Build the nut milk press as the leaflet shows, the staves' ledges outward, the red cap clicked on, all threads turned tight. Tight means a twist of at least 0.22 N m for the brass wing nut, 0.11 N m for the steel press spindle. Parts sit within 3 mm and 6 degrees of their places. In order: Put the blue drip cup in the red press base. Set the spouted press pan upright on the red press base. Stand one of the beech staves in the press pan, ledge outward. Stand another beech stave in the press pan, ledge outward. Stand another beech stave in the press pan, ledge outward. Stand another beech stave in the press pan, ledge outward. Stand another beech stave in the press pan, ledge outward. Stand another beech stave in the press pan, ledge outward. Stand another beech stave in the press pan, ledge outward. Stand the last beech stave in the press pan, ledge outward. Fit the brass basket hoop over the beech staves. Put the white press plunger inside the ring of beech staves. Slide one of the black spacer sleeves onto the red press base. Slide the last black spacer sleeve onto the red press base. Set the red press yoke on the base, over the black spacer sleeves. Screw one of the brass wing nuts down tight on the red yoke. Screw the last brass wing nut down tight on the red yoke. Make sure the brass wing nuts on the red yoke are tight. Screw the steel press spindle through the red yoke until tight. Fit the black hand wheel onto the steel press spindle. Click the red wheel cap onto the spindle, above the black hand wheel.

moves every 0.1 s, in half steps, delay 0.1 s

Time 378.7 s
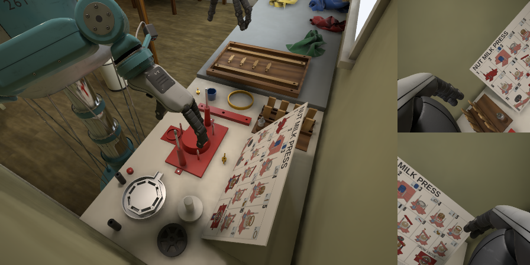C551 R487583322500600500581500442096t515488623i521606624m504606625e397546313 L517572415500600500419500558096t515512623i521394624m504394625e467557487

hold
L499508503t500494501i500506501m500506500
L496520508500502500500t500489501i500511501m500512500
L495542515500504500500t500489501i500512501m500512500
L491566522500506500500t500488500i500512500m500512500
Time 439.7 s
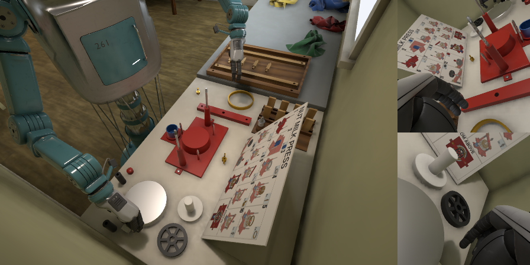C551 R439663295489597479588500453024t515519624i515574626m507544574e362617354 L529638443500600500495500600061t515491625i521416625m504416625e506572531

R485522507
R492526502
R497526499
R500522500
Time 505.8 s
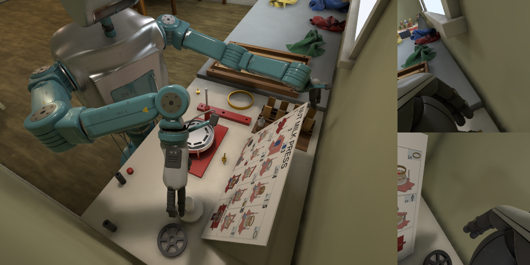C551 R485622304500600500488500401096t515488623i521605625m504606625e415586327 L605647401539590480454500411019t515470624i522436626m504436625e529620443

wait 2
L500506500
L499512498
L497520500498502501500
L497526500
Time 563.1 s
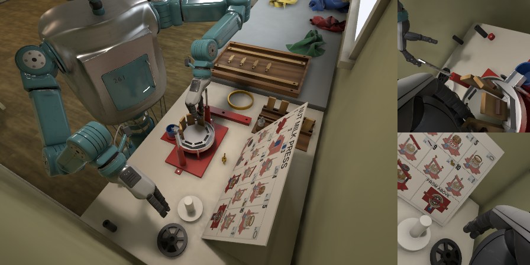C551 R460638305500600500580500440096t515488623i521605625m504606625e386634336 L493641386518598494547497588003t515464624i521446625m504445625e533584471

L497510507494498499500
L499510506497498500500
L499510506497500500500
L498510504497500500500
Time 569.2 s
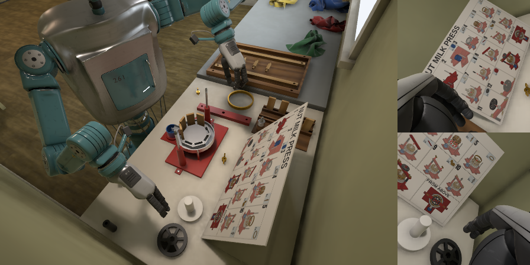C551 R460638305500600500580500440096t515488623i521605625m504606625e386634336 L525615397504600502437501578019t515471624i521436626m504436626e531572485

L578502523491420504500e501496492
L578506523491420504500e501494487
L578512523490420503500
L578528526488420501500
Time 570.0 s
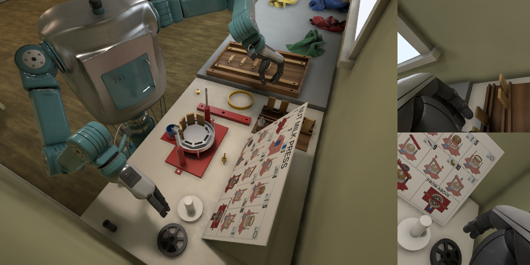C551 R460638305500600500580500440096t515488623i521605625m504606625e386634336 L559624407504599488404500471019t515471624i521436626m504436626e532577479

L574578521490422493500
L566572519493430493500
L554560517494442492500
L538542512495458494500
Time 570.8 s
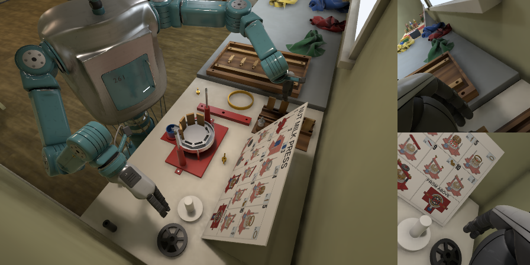C551 R460638305500600500580500440096t515488623i521605625m504606625e386634336 L581647413521597489454500411019t515471624i521436626m504436626e532588462

hold
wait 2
L500506500
L500512500
L500522500
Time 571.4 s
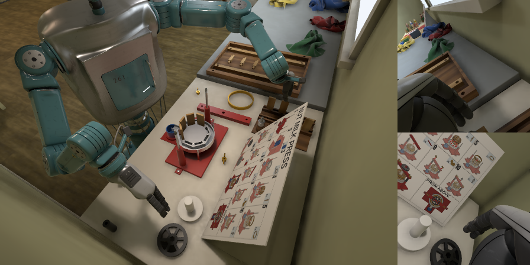C551 R460638305500600500580500440096t515488623i521605625m504606625e386634336 L581647413521597489453500412019t515471624i521436626m504436626e532588462

L499528498
L499530498
L500528500
L500520500
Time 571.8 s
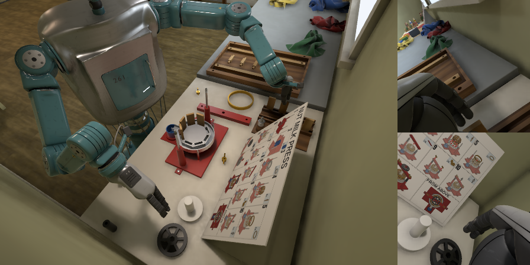C551 R460638305500600500580500440096t515488623i521605625m504606625e386634336 L581653413521597489453500411019t515471624i521436626m504436626e532591461

L502512499
L500504500500498500500
L500502500e499494498
hold
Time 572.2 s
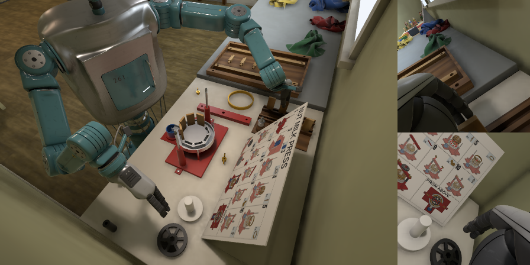C551 R460638305500600500580500440096t515488623i521605625m504606625e386634336 L581656413521597489454500411019t515471624i521436626m504436626e532593461

Lt500497500i500503500m500504500
Lt500495500i500506500m500506500
Lm500506500
Lt500496500i500506500m500506500
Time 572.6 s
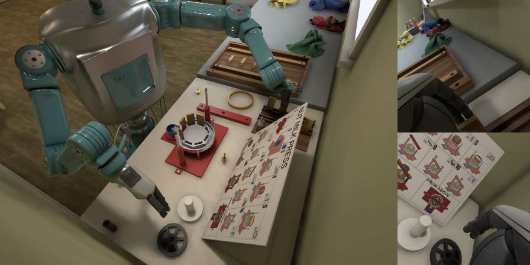C551 R460638305500600500580500440096t515488623i521605625m504606625e386634336 L581656413521597489454500411014t515468624i521439626m504439626e531592460

Lt500496500i500506500m500506500
Lt500496500i500506500m500506500
Lt500498499i500502499m500502499
Lt500493498i500504498m501502498
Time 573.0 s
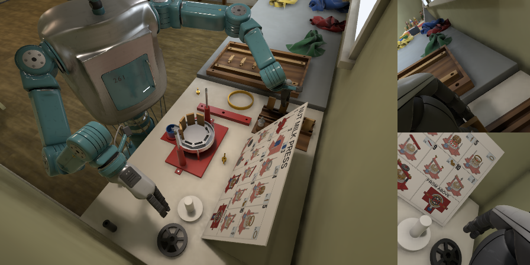C551 R460638305500600500580500440096t515488623i521605625m504606625e386634336 L581656413521597489454500411005t515465625i521445626m504445626e532592460

Lt501487495i499506496m501503497
Lt501486496i499508497m501504498
Lt501487496m500505498
Li500509497
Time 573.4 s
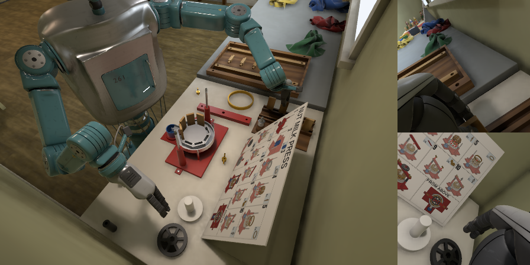C551 R460638305500600500580500440096t515488623i521605625m504606625e386634336 L581656413521597489454500411004t516464624i521445625m504445625e532592460

hold
hold
L497490500500502500500
L493478497500506500500
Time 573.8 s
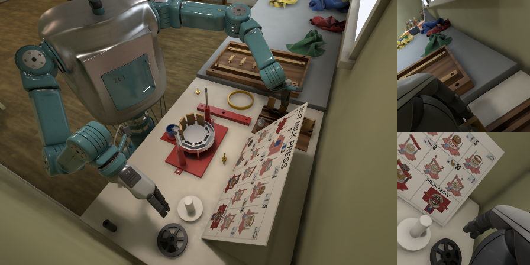C551 R460638305500600500580500440096t515488623i521605625m504606625e386634336 L581656413521597489454500411003t516464624i522446625m504445626e532591461

L481462491500518497500
L467450485500532497500
L448438476502550496500
L432434470502564496500e505460551
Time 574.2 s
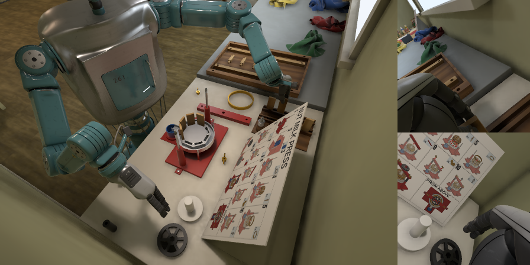C551 R460638305500600500580500440096t515488623i521605625m504606625e386634336 L577648411521597486443501418003t516464624i522446625m504445626e532588465

L420432464502576496500e501458553
L416434462502580496500
L415438460501582494500
L415444460499582496500
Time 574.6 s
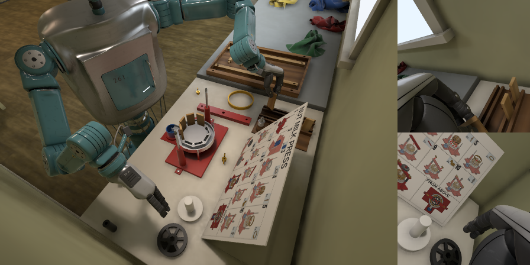C551 R460637305500600500580500440096t515488623i521605625m504606625e386634336 L558632402514596477407505465003t516464624i522446625m504445626e533579478

L415456460499582496500
L415470460496584495500e494488539
L415486460495584496500
L416494459496582498500
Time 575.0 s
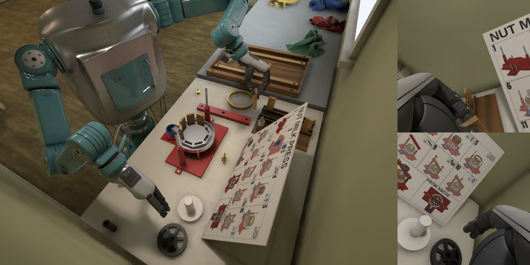C551 R460638305500600500580500440096t515488623i521605625m504606625e386634336 L542625395504596471402509517003t516464624i522446625m504445626e532577485

L416502459496582498500
L417506456494584499500
L417512456494584499500
L417518456493582500500e504504482
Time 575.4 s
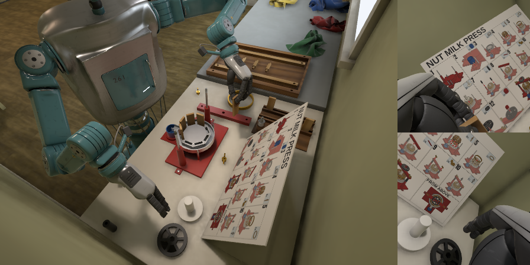C551 R460638305500600500580500440096t515488623i521605625m504606625e386634336 L523624386489595471430513570003t516464624i522446625m504445626e532579489

L417528456494582502500e506500464
L418532455495582504500e506502444
L420534454495580504500
L424534456494576505500e504546423
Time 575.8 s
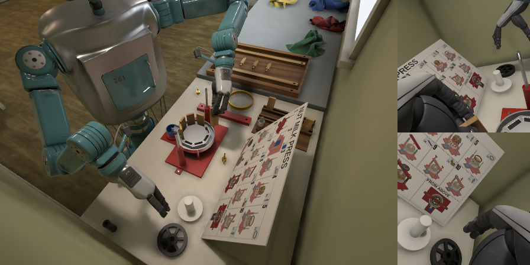C551 R460637305500600500580500440096t515488623i521605625m504606625e386634336 L505629378473594480483516597003t516464624i522446625m504445626e533579481

L429532460494570505500e498568422
L435528465495564504500
L449518473495548504500
L466512483497532502500t502487496i499508497
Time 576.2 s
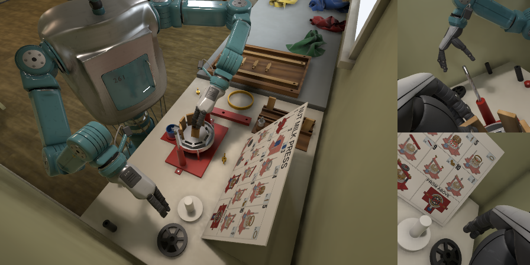C551 R460637305500600500580500440096t515488623i521605625m504606625e386634336 L489636370463593493532519593003t516464624i522446625m504445626e532590464

L484506492498516501500
hold
L500500500
hold
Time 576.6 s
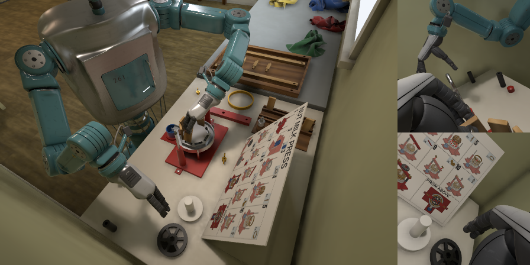C551 R460638305500600500580500440096t515488623i521605625m504606625e386634336 L484637368461592498546521586003t516464624i521446626m504445626e531594458

hold
hold
L500500500
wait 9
L502502499500502500500
L502504496500504500500
L502506496500504500500
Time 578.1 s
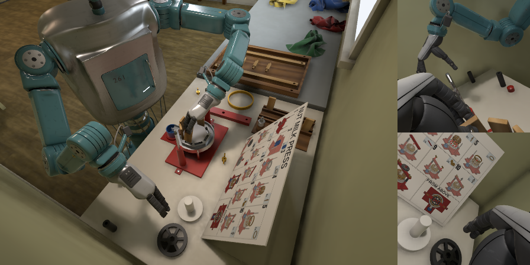C551 R460638305500600500580500440096t515488623i521605625m504606625e386634336 L485637368461592498546521586003t516464624i521446626m504445626e531595458

L502508499
L502508499500502500500
L502506499
L502504499502500499500
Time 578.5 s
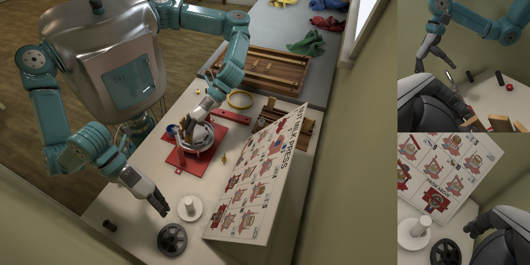C551 R460638305500600500580500440096t515488623i521605625m504606625e386634336 L485639367461592499548521585003t516464624i521446626m504445626e530596457

L502504499503500498500
L498504497508500494500
L494504492511500492500
L491504491510500490500
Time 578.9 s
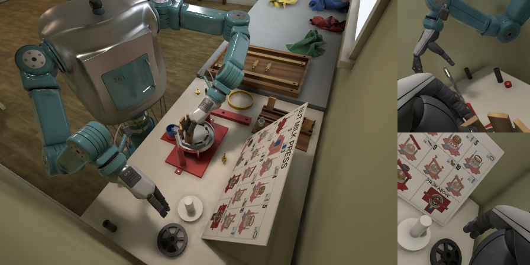C551 R460638305500600500580500440096t515488623i521605625m504606625e386634336 L485640367464593503548516586003t516464624i521446626m504445626e530595455

L491504491509500489500
L491506494509498489500
L491506494508498487500
L491508494506500488500
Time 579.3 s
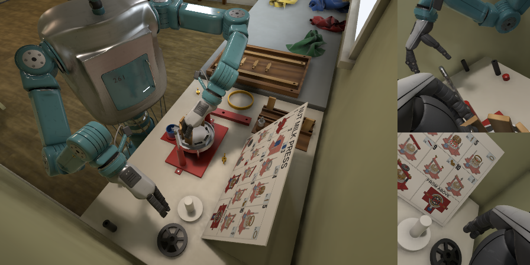C551 R460638305500600500580500440096t515488623i521605625m504606625e386634336 L483641365471595509549506587003t516464624i521446626m504445626e529591450

L492508496504500492500e495482486
L497510500504498495500
L497510500502498496500
L497510500500498497500
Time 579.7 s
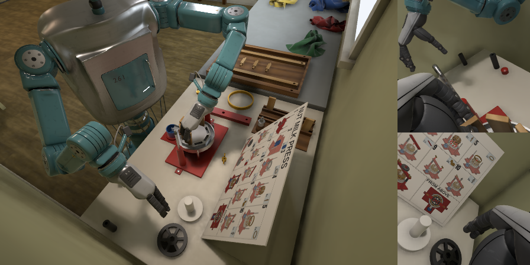C551 R460638305500600500580500440096t515488623i521605625m504606625e386634336 L482643365477597512548501588003t516464624i521446626m504445626e528588447

L498508501
hold
hold
hold
hold
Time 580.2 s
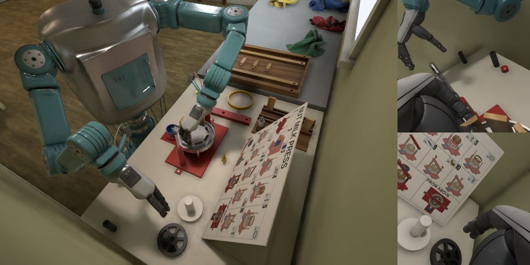C551 R460638305500600500580500440096t515488623i521605625m504606625e386634336 L482644365478597512548500588003t516464624i521446626m504445626e528588447

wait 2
Lt501493498i499504499m500503499
Lt500501500i500501500m500501500
Li500499500m500499500
Lt500502500i500498500m500498500
Lt500501500i500497500m500497500
Lt500502500i500497500m500497500
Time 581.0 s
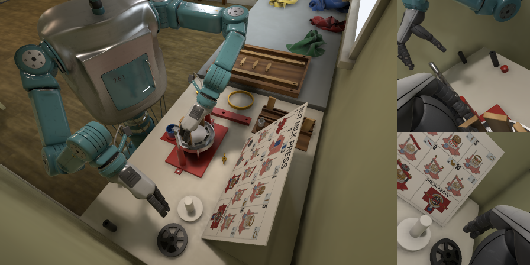C551 R460638305500600500580500440096t515488623i521605625m504606625e386634336 L482644365478597512548500588007t516466625i521444626m504444626e528588447

Lt500506500i500493500m500492500
Lt500504500
Lm500496500
hold
